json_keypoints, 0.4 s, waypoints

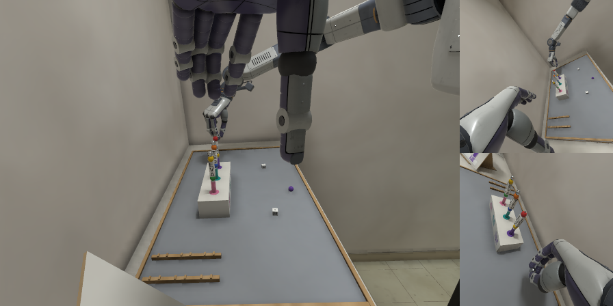R 559 -473 135, 0 0 -100, 74 68 0, 2, tips 15 37 124, 24 57 126, 6 51 124, -10 42 56, -22 42 51. L 479 151 363, 11 -23 -97, -40 88 -26, 96, tips 15 12 123, 21 -106 124, 4 -106 125, -13 -107 122, -28 -104 102. Base. Camera 493 349 408, 3 -92 -39, -100 -1 -7
{"right": {"points": [559.5, -473.0, 254.6, 551.4, -480.8, 134.6, 567.4, -466.0, 134.6], "thumb": [15.1, 37.0, 123.8], "index": [24.0, 56.5, 126.0], "middle": [6.4, 51.1, 124.4], "ring": [-10.2, 42.0, 56.4], "little": [-21.9, 42.0, 51.3]}, "left": {"points": [465.9, 178.4, 479.3, 455.8, 201.6, 348.5, 502.1, 99.5, 378.2], "thumb": [15.0, 12.0, 123.1], "index": [21.1, -105.7, 124.2], "middle": [4.0, -106.2, 125.3], "ring": [-12.5, -106.9, 121.5], "little": [-28.1, -104.4, 102.2]}, "base": [0.0, 0.0, 0.000]}

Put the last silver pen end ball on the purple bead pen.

{"right": {"points": [562.0, -403.8, 316.2, 556.7, -412.2, 196.2, 567.3, -395.3, 196.2], "thumb": [15.9, 45.2, 121.8], "index": [22.0, 48.7, 123.2], "middle": [5.8, 50.4, 123.7], "ring": [-10.5, 42.0, 56.4], "little": [-21.5, 42.0, 51.2]}, "left": {"points": [465.7, 178.8, 479.2, 455.7, 201.9, 348.3, 502.0, 99.8, 378.1]}, "base": [0.0, 0.2, 0.000]}
